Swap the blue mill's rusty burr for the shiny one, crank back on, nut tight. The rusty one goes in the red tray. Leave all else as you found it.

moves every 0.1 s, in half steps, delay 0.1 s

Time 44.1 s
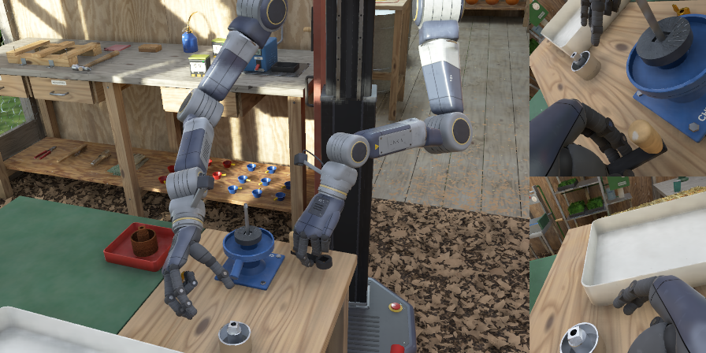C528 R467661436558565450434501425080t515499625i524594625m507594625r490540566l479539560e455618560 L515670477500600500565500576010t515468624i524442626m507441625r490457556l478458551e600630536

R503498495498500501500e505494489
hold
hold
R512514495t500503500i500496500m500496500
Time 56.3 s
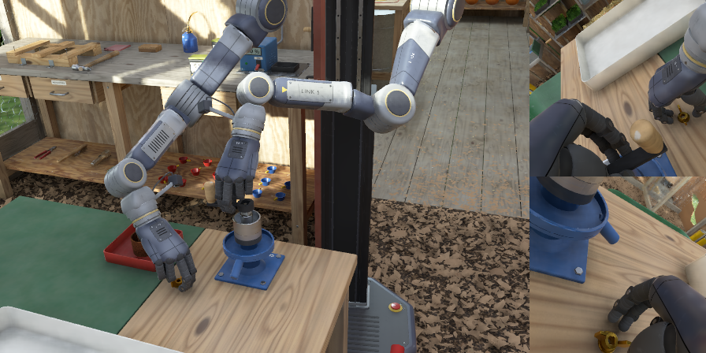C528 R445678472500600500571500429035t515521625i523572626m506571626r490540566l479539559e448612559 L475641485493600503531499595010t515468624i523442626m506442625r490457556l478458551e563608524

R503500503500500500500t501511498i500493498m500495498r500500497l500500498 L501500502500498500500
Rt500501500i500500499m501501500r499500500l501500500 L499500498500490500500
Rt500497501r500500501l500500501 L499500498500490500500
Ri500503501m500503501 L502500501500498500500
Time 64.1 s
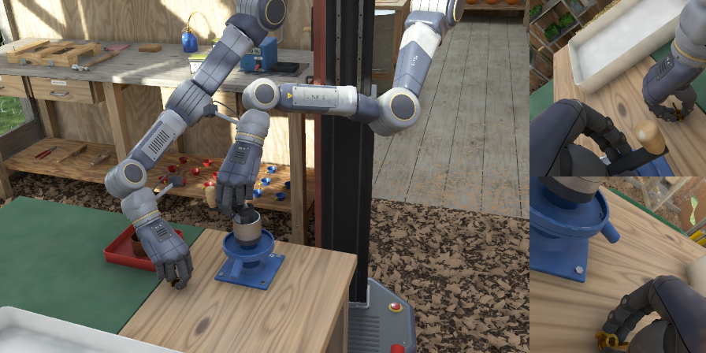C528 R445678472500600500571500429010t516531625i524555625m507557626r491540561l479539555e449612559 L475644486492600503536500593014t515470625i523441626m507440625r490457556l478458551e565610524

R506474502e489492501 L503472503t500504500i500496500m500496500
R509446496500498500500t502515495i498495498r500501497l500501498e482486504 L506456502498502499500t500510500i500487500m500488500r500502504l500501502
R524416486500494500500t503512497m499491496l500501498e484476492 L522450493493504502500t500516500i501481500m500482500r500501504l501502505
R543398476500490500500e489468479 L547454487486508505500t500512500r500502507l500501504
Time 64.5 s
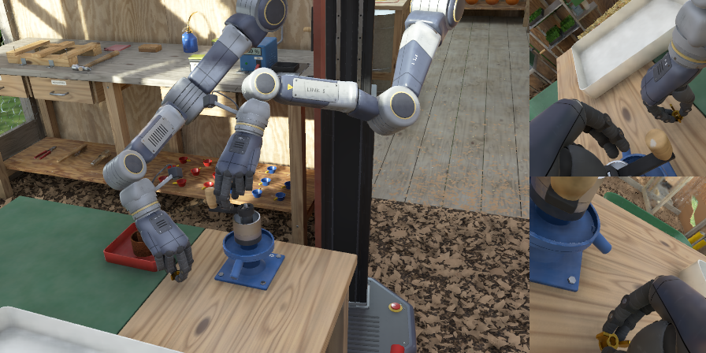C528 R446670471500600500571500430010t515532624i524556625m507558626r491540558l479540553e447611560 L476637485492600502537501593031t515477625i523431626m507431625r490459558l478459552e565609523

R560390474500488500500i499495498r499501499l500501499e491466473 L577462475477514510500
R571394483500488500500l500501499e492470475 L602470467471520515500r500500503l500500502
R578406510500486500500 L613472463467522516500r500500502
R584418536500486500500t502514496i499494498m499491495r500502499 L613472461464522518500r500500502
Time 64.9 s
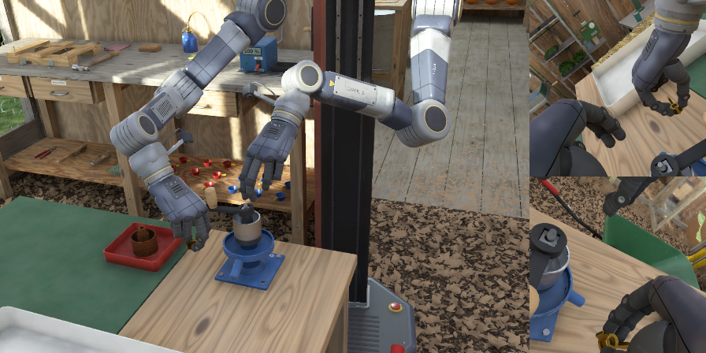C528 R459647466500600500578500437010t516532625i524556625m506558626r490541556l478541551e444604557 L493629478482597485546522586052t515487625i524419626m507420625r490459564l478460556e582617522

R584430557501488498500t502516495m499490495 L613472463464522518500r500500502l501500502e612552562
R582442567501488498500t502517494i498493497m499489494 L610472465466522518500e601542572
R569460559500488500500 L609474462467522516500r500500501e584532574
R552478545500492500500t502517495 L603476461469518515500l500501501e572518564
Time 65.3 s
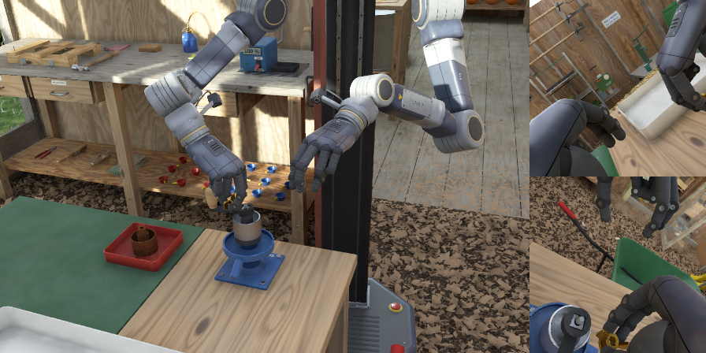C528 R478633478500600499583500445010t516532624i524556625m506558626r490543556l478541551e442606561 L516623469464587465554549568052t515487625i524419626m507419625r490459566l479460558e606629536

R533504525502496499500 L583480468474514512500
R515524512t501512497i499495499m500491496 L555486479483510508500
R503520505 L527494491493504504500
R499506502 L509498498
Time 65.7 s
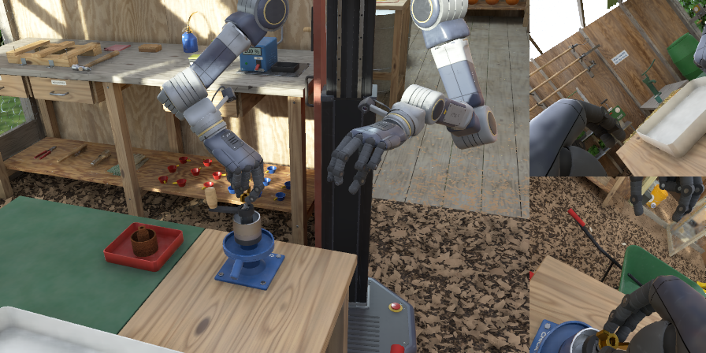C528 R484635483500600501585501447010t516532625i523557625m506558626r490543556l478541551e443609564 L531618462454577456555564553052t515487625i524419626m507419625r490460566l478461559e619631546

Ri499494498
hold
hold
hold
R499500502
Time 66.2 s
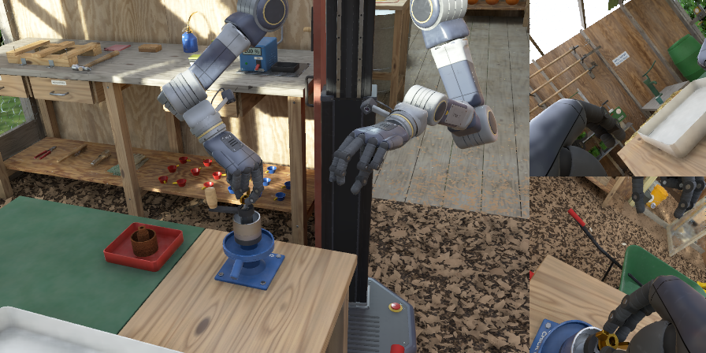C528 R484635483500600501585500447010t516532625i524556626m506558626r490543556l478541551e443609564 L532618462453577456555564553052t515487625i524419626m507419625r490460566l478461559e620631547

L499500502
hold
L501500502
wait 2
R501502502491500502500
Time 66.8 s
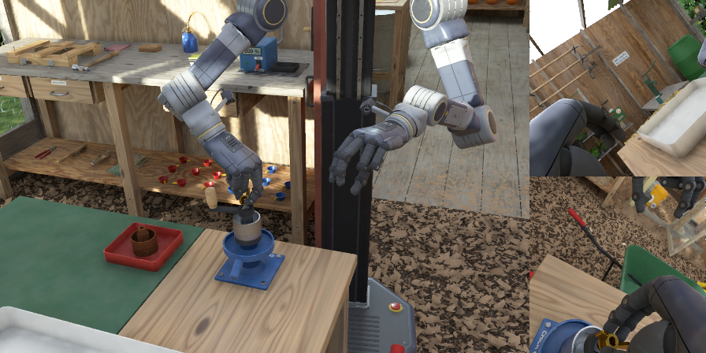C528 R483635483500600501585500447010t516532625i524556626m506558626r490543556l478541551e443609564 L532619462454577456555564553052t515487625i524419626m507419625r490460566l478461559e620632547

R501504502483500502500
R501506502
R502506501
R504504501
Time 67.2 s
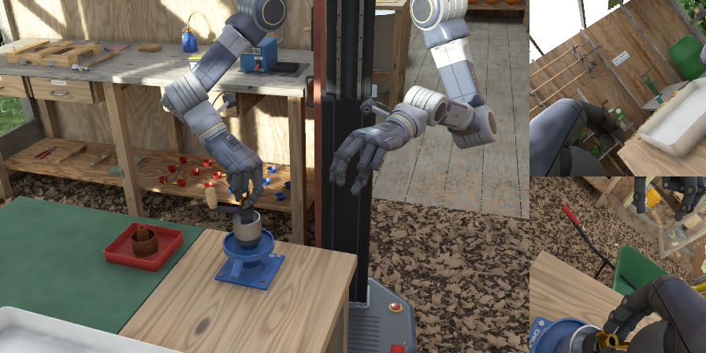C528 R483636482499600493585497447010t516532625i524556626m506558626r490543556l478541551e444612567 L532619462454577456555564553052t515487625i524419626m507419625r490460566l478461559e620632547

R505502503
R503502505t501514496m500490495
R501502504498500499500t501513496i499496498m500491495
R499500504
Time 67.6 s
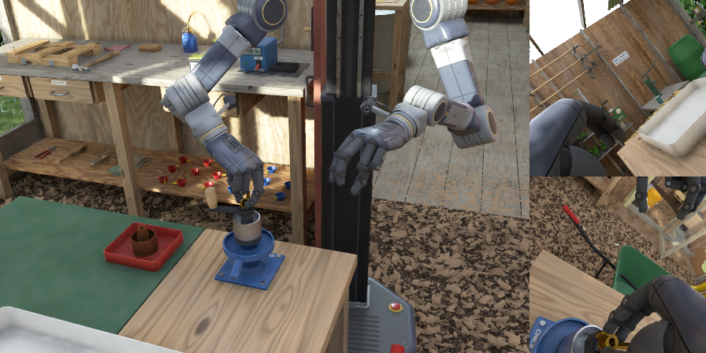C528 R483637483499600493585497447010t516531625i523556625m506557626r490543556l478541551e444612567 L531619462454577456555564553052t515487625i524419626m507419625r490460566l478461559e620632547

R498500501 L501498504498500499500
R499500502
R501502502500504500500m499490495 L501498502
R502502501500522500500t500512497e499506510
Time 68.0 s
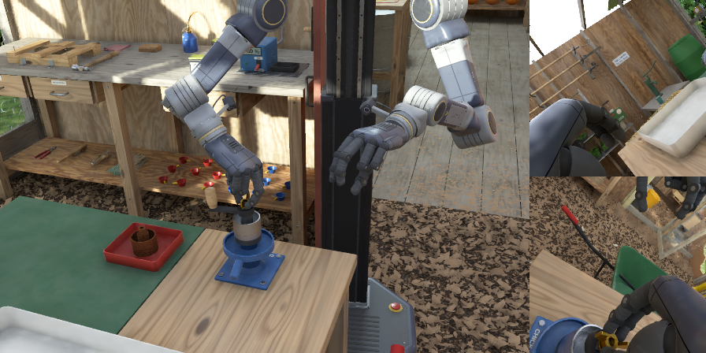C528 R483637483499600492585496447011t516531625i524556625m507558626r490543556l478541551e445613568 L532619462454576455555564553052t515487625i524419626m507419625r490460566l478461559e619632547

R502502501502540501500t501513496
R500502500502550501500t501516496i499495499m499490495
R500502500500552500500t502517495m499489495
R499502502500534500500t502518494i499495498m499488494
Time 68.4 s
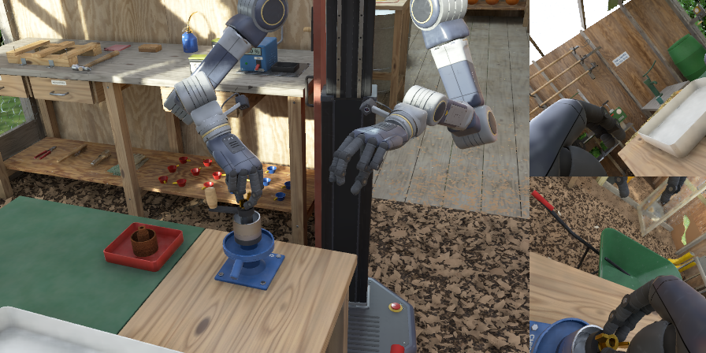C528 R483637482498600493569497428011t515531625i523556625m507558626r490543556l478541551e446616571 L532618462454576455555564553052t515487625i524419626m507419625r490460566l478461559e620632547

R499502502t503518494
hold
R499502502499500502500
hold
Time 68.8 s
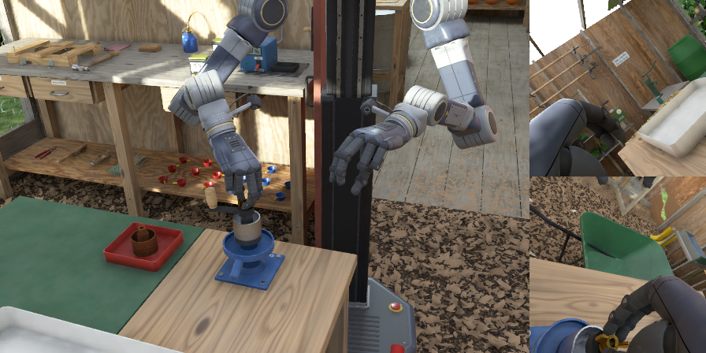C528 R483637482497600493558496418010t514531625i523555625m507558626r490543556l478541551e447618573 L532619462454576455555564553052t515487625i524419626m507419625r490460566l478461559e620632546

hold
R499498502509500496500t502513497i499496499m499491496
R499496504514500493500t501505499i500499500m500497499
R503496505510500494500t500499500i500501500m500501500
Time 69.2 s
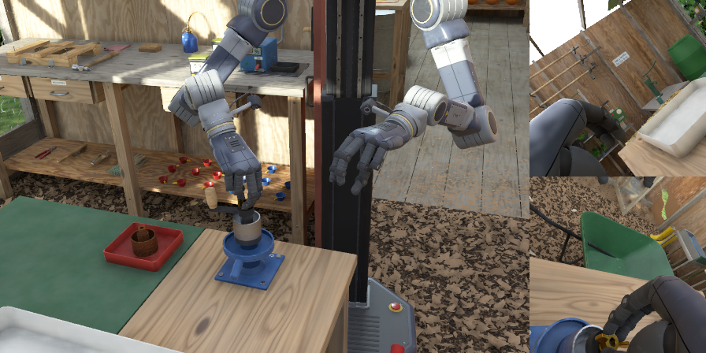C528 R483637482498600495558498418010t515531625i523556625m506558626r490543556l478541551e447617572 L532619462454576455555564553052t515487625i524419626m507419625r490460566l478461559e620632547

R509498506t500497500i500502500m500502500
R521498507t500496500i500503500m500503500
R530498504t500496500i500504500m500504500
R533498494t500490499i500513500m500512499r500498504l500500503
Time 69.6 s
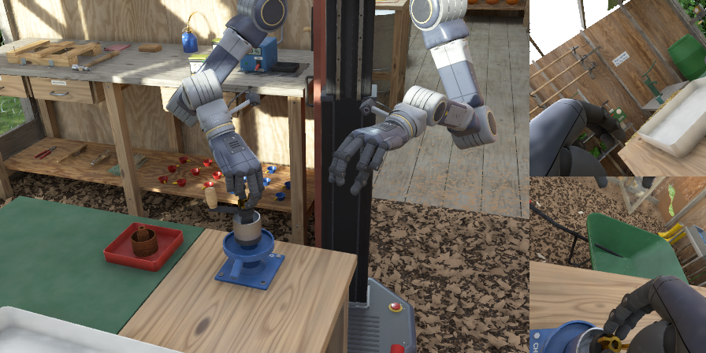C528 R485637483500600500558500418016t515528625i524558625m506560626r490543556l478541551e447616571 L531619462454577455555564553052t515487625i524419626m507419625r490460566l478461559e620632547

R533500484500498500500t501487499i500517500m500516499r500499504l500499503
R534500472500494500500t502489499i500514500r500498507l501498506e501482463
R530498464500494500500t503494499l500499503
R513498460500494500500r500500503l500500503
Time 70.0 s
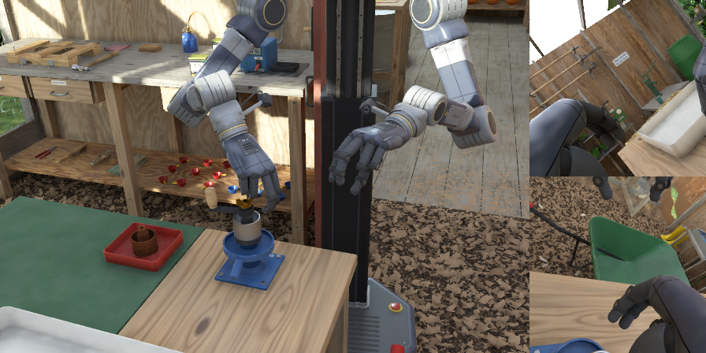C528 R492637480500600500559500420049t514511624i524575625m506576625r490541561l478540555e448615565 L531619462454577455555564553052t515487625i524419626m507419625r490460566l478461559e620632547

R494498461498494499500t501504500i500501500r500500502l500500502
R475498471498494499500t500506500r500500502
R460498486500494500500t498507500r500500502
R456500503499494502500t496506500l501500501
